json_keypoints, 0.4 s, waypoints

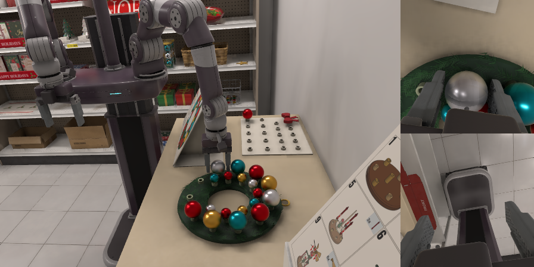R 349 -28 262, 0 0 -100, 0 -100 0, 94. L 312 443 51, 0 -1 -100, -5 100 -1, 57. Base. Camera 1136 501 616, -88 -12 -46, -9 99 -8
{"right": {"points": [349.7, -27.7, 381.5, 349.5, 29.1, 261.4, 349.5, -84.9, 261.7]}, "left": {"points": [311.7, 444.0, 171.4, 309.6, 481.0, 51.0, 313.4, 404.6, 51.8]}, "base": [0.0, 0.0, 0.000]}

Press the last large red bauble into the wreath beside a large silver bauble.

{"right": {"points": [349.3, -28.1, 381.5, 349.2, 28.7, 261.4, 349.2, -85.3, 261.5]}, "left": {"points": [312.1, 443.6, 180.5, 310.0, 480.7, 60.2, 313.7, 404.2, 60.9]}}
